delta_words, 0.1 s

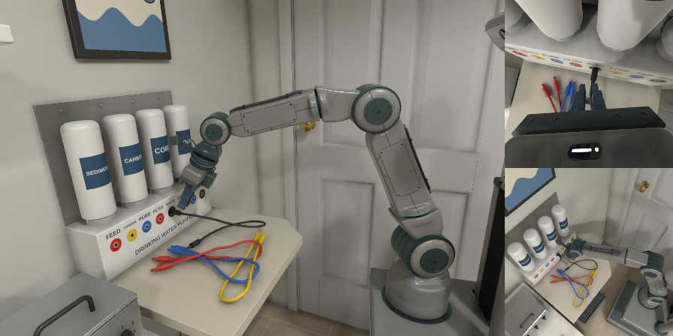R -199 313 742, -49 87 10, 20 0 98, 12. Base. Camera 424, -2 29 96, 100 6 0

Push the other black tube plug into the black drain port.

R right 7 up 5 near 6 ccw 9 tipleft 1 B500500500
